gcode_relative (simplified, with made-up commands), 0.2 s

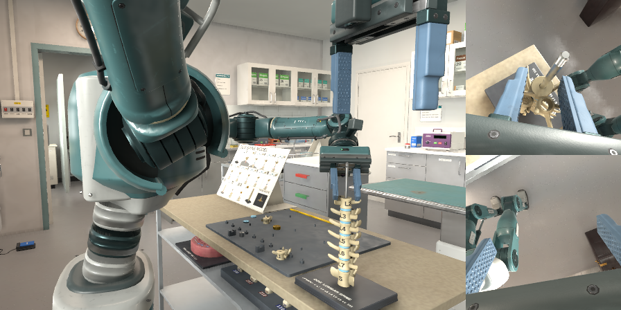R 257 -384 1255, 0 0 -100, 0 -100 0, 110. L 450 -88 1077, -37 -60 -71, -85 52 0, 34. Base. Camera -1 -672 1233, 31 95 -10, 95 -31 -1

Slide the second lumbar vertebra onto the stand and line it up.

T2 G91 G1 X0.0 Y0.0 Z3.2 A-0.1 B0.1 C0.4 S34.4
